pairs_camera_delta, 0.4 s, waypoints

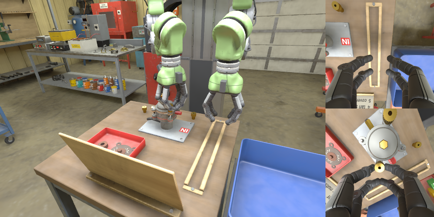R 35 -7 645, 6 88 47, 87 -28 42, 15, tips 17 -15 146, 18 16 146, -18 5 142, -18 -5 142. L 188 26 580, 5 88 47, 89 18 -42, 31, tips 19 24 146, 18 -24 146, -18 -24 147, -18 24 146. Base. Camera 1251, -5 -88 -47

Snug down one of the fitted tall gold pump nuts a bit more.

R: position x=-15 y=+0 z=-1 rotation rx=+2.7 ry=+43.5 rz=+23.2 grip=-15 thumb thumb_x=+0 thumb_y=+22 thumb_z=-10 index index_x=+0 index_y=-31 index_z=-16 middle middle_x=+0 middle_y=-19 middle_z=-10 ring ring_x=+0 ring_y=+19 ring_z=-10 | L: position x=+0 y=+0 z=+0 thumb thumb_x=+0 thumb_y=+0 thumb_z=+0 index index_x=+0 index_y=+0 index_z=+0 middle middle_x=+0 middle_y=+0 middle_z=+0 ring ring_x=+0 ring_y=+0 ring_z=+0 | base forward=+0 left=+0 turn_left=+0.0
